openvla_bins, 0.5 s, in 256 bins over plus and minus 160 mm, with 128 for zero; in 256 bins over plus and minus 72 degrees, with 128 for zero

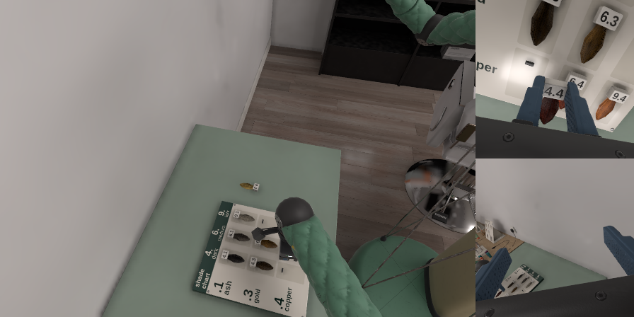R 217 -620 936, -82 50 -28, -55 -55 63, 110. L 138 265 867, 3 63 78, 12 -77 62, 25. Base. Camera 916, -1 -63 -78

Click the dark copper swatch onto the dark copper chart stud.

128 128 128 128 128 128 255 122 162 130 128 134 136 0 128 128 128
